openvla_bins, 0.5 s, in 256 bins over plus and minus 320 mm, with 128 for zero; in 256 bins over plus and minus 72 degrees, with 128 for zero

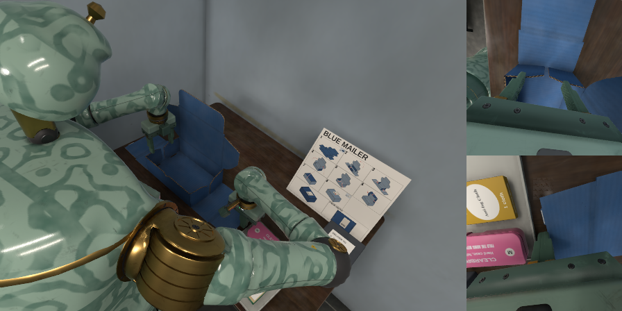R 35 221 915, -6 71 70, -75 -50 44, 0. L -265 -40 1035, -9 71 70, 71 -45 54, 72. Base. Camera 1532, 8 -70 -71

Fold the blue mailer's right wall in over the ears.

127 117 120 130 126 130 0 130 130 128 128 128 128 170 128 128 128
